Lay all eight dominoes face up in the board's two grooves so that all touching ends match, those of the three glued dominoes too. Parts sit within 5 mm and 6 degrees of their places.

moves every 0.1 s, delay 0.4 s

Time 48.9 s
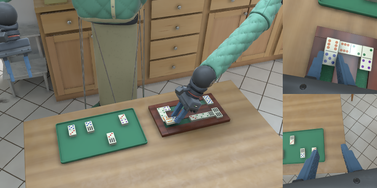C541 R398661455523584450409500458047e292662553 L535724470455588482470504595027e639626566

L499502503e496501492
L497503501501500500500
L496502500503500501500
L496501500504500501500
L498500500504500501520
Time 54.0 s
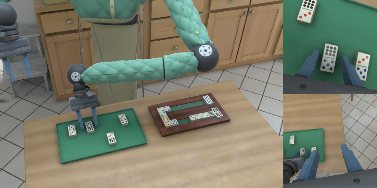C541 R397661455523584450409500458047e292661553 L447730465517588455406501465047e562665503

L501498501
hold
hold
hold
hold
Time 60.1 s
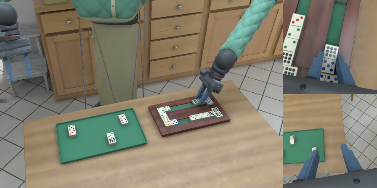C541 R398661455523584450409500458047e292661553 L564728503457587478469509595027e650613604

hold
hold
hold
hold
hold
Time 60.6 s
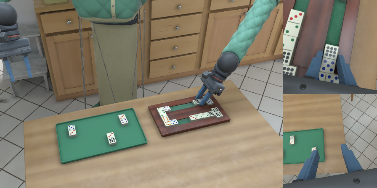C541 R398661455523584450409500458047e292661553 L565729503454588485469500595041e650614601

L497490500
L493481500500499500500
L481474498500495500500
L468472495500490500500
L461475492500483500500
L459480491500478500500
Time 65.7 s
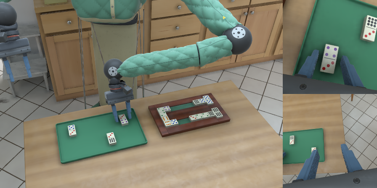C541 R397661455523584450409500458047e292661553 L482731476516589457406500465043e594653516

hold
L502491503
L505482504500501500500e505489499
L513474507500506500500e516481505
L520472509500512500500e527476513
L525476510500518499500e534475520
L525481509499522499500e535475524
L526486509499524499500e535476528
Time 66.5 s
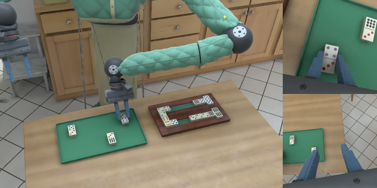C541 R397661455523584450409500458047e292661553 L482728476516589457406500465027e595651516

L526488508499524499500e536476531
L526489508500524499500
L526490509500524499500
L527492509499523499500
L528494509499524499500
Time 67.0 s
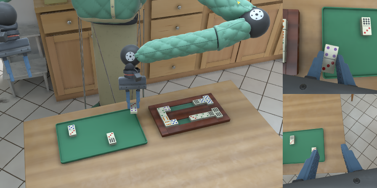C541 R397660455523584450409500458047e292661553 L494717481503588453400501496027e612638527

L527495509500524499500
L527496509500523499500e523480535
L528497509499524499500e520481535
L528498509499524499500
L527501510499523498500
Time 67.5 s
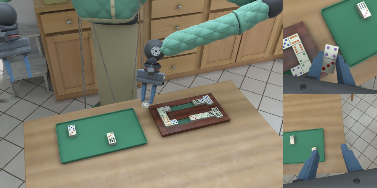C541 R397661455523584450409500458047e292662553 L507713485485588455408504538027e630627548

L527502510499524498500
L527504510500524499500
L527507509500524499500
L526513509500522499500
L524518508499520499500
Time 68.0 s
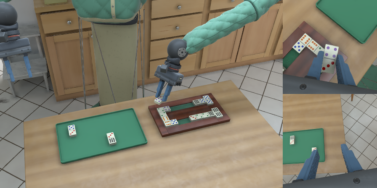C541 R398660455523584450409500458047e292661553 L522713489470588464431506572027e641619568

L517520506499512499500
L509518504500506499500
L503510503
L500503502
hold
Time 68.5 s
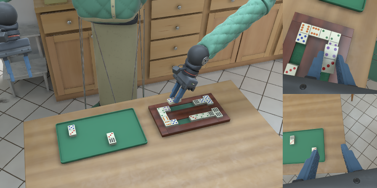C541 R398660455523584450409500458047e292662553 L536718494459588478465507593027e645616581

hold
hold
hold
L498498501
hold
L498498501
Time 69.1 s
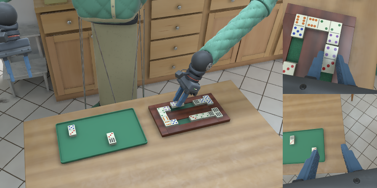C541 R398661455523584450409500458047e292661553 L539724495458589480470507595027e645617581

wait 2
L499502501
L500506501499499499500
L500507501e497500489
L499505501
L499503500
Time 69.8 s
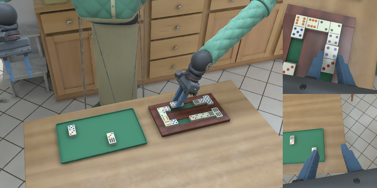C541 R398661455523584450409500458047e292661553 L538724494458589480470507595027e645617580

L499503502
L498501503
L497499503
L496499502501500501500
L496501501503500501500
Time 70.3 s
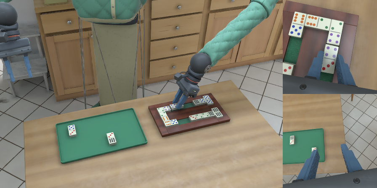C541 R398661455523584450409500458047e292662553 L538727494459589479469509595027e645617578

L497501500506500501500
L498500500507500502520
hold
hold
L499498501500500500500
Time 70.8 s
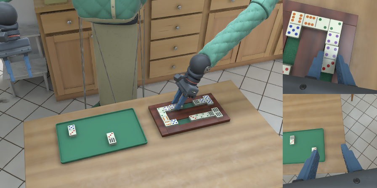C541 R398660455523584450409500458047e292662553 L537728495458589480469507595027e644618577

hold
L500499501
hold
hold
hold
R506501502 L501490501
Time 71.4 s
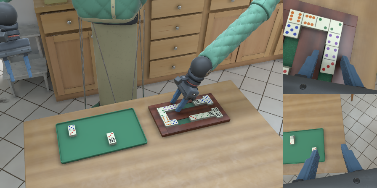C541 R398660455523584450409500458047e292662553 L537729494457589486469500595047e644618575

R514505502 L504481499
R524511502500501500500 L510470495500495500500
R532516502 L516464490499489501500
R540521502501502500500 L520462486499483501500
R545525502501502500500 L521464483499479501500
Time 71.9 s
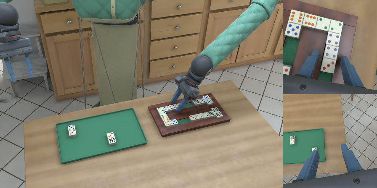C541 R399661455523584450409500458047e292662552 L538727494457589486469500595047e644618576

R548528503501503500500 L522466481498477501500
R547530503 L523466480498476501500
R546531503500503500500 L524467480498476501500
R545532503500503500500 L523468480498476501500
R546534503501503500500 L525469480498476501500
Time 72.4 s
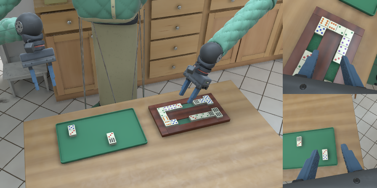C541 R419672455521584451408500460047e304670543 L547710487461588474446500584047e647614588

R545534503501502500500 L526470479498476501500
R543535502500502500500 L527471478498476501500
R541537502500503500500 L527472479498477501500
R539540501501503500500 L528472478498476501500
R536539499501502500500 L528474478498477501500
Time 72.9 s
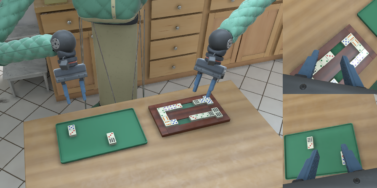C541 R443689456519585451406500465047e323683535 L560694476474586457416501553047e649612596

R529537498500502500500 L529476478498479500500
R521534498 L529478478498483500500
R512527497 L525484482499489500500
R506518498 L517490488
R501509499 L509495494
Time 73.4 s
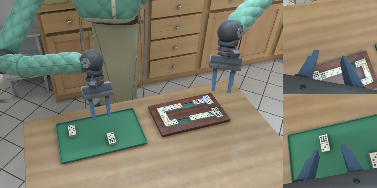C541 R464710456516586452405500469047e342694532 L576681465492585447401500515047e649611597

L502497498
hold
hold
hold
hold
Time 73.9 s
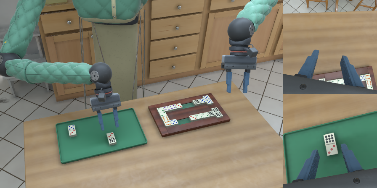C541 R469721454515586451405500470047e348699533 L586675457499584446400500501047e649611596

hold
R498498501
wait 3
R500506497
R502513493
R503518490
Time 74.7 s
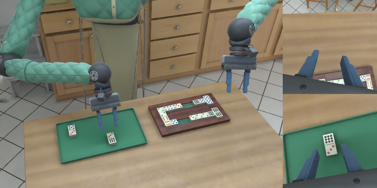C541 R469721454516586451405500470047e348699534 L586675457499584446400500501047e649611596

R503518490
R502514493
R501509496
R500503498
hold
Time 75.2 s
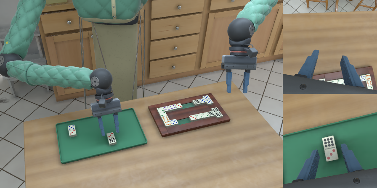C541 R470727451515586451405500470047e350700534 L586675457499584446400500501047e649611596

hold
R499499502500499500472
hold
R499499501500500500500
hold
R500498501
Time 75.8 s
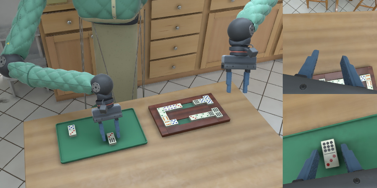C541 R471730449516586451405500470047e351701534 L586675457499584446400500501047e649611596

hold
hold
hold
R501491504
R505482507500499500500
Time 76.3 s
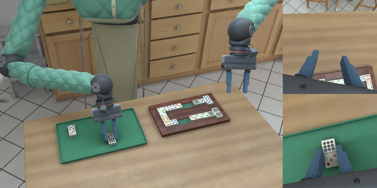C541 R471731449516586451405500470027e351700534 L586675457499584446400500501047e649611596

R516475513499495500500
R527474519499491501500
R534477523499484501500
R536482523499479501500
R538484523499476500500
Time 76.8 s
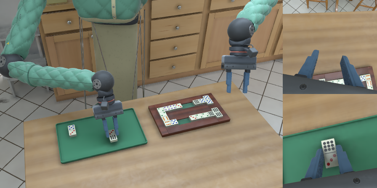C541 R473726451516586452405500468027e351700533 L586675457499584446400500501047e649611596

R538487524499476500500
R538489524499476500500
R539491524499476500500
R540492524499476500500
R539493524499476500500
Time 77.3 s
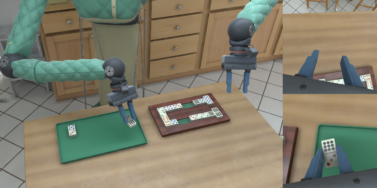C541 R491717462530585457421498439027e357696527 L586676457499584446400500501047e649611596

R540494525499475500500
R538496525499476501500
R539496525499476501500
R538498524499476500500
R538499524499476500500
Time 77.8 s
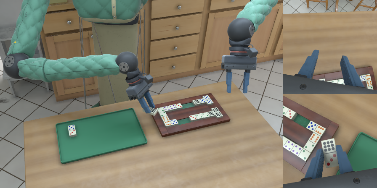C541 R512713474545585472453495412027e366691520 L586675457499584446400500501047e649611596

R538501525499476500500
R537503524499476500500
R536506524499477501500
R536512523499480500500
R533516522499485500500
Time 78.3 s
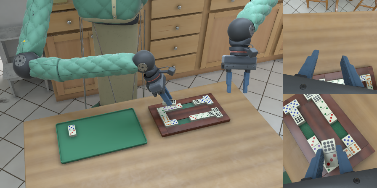C541 R532713487552585491495493400027e379685513 L586675457499584446400500501047e649610596

R523518515499491500500
R512517509
R503510503
hold
hold
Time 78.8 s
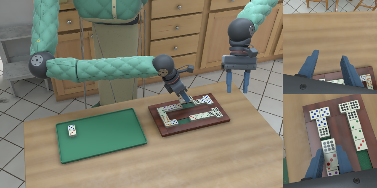C541 R551720498551586508529492405027e396683511 L586676457499584446400500501047e649611595

hold
hold
R499500502
R499502502501500500500
R498504501
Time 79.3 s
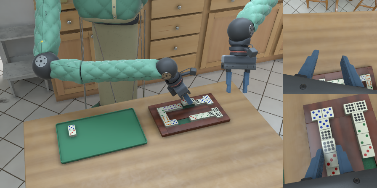C541 R553723499551586508530491405027e399684512 L585675457499584446400500502047e649610595

R499504501
R499504501
R499503501
R499503501
R499502502
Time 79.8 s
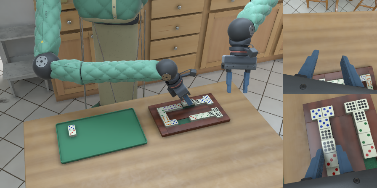C541 R553725499551586509530492405027e400685512 L586675457499584446400500501047e649610595

R499501503
R498500503
R498500503501500500500
R499500502503500501500
R499501501505500502500
